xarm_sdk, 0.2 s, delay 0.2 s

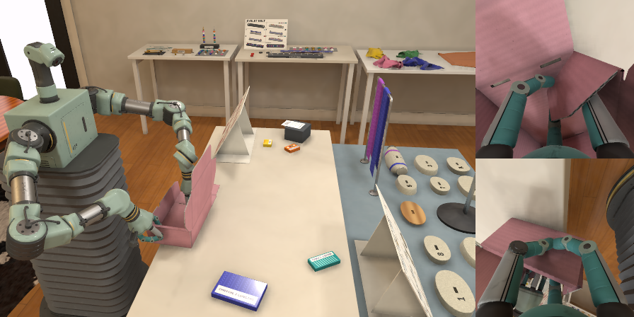R 446 -199 40, 37 33 -87, -83 53 -15, 8, tips 0 -8 143, 6 0 141, -19 11 146. L 536 13 16, 12 -3 -99, 99 9 12, 0, tips 0 5 146, 11 -2 145, -5 -4 145. Base. Camera 896 -1204 942, -13 86 -48, 99 14 -2
right.set_servo_cartesian([445.7, -199.5, 40.1, -170.0, 28.4, -117.9])
right.set_gripper_position(47)
right.move_thumb(0.0, -8.2, 143.1)
right.move_index(5.5, 0.3, 140.7)
right.move_middle(-18.8, 11.5, 145.8)
left.set_servo_cartesian([535.6, 12.6, 16.4, 173.2, 2.6, 95.0])
left.set_gripper_position(0)
left.move_thumb(0.0, 5.2, 146.0)
left.move_index(11.4, -2.1, 144.6)
left.move_middle(-5.5, -3.8, 144.9)
base.move(0.0, 0.0, 0.0)

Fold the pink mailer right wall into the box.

right.set_servo_cartesian([446.9, -198.0, 39.3, -165.1, 17.9, -120.3])
right.set_gripper_position(0)
right.move_thumb(0.0, 1.9, 138.1)
right.move_index(-6.3, -3.6, 134.8)
right.move_middle(-0.2, 0.2, 135.2)
left.set_servo_cartesian([531.6, 14.4, -5.5, 174.2, 2.5, 95.0])
left.move_thumb(0.0, -6.0, 140.0)
left.move_index(-2.9, 2.1, 138.8)
left.move_middle(6.0, 3.2, 137.7)
